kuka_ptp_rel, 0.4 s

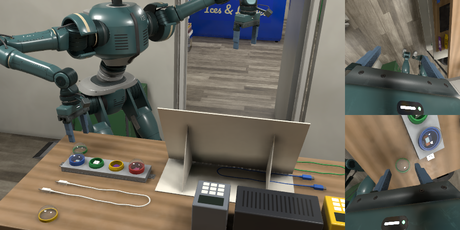R joints 75 98 -90 127 -100 69 11, 316 -402 852, 14 4 -99, 33 -94 1, 64. L joints 126 45 -113 81 -66 98 -147, 499 290 1095, 0 0 -100, 0 -100 0, 110. Torso joints 347. Base. Camera 1387 -964 1492, -65 62 -43, 69 73 1

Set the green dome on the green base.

R: PTP_REL {A1 -1.24, A2 0.15, A3 -1.22, A4 0.31, A5 -1.57, A6 -2.00, A7 0.56}
L: PTP_REL {A1 0.03, A2 0.03, A3 0.00, A4 0.05, A5 0.00, A6 0.00, A7 0.02}
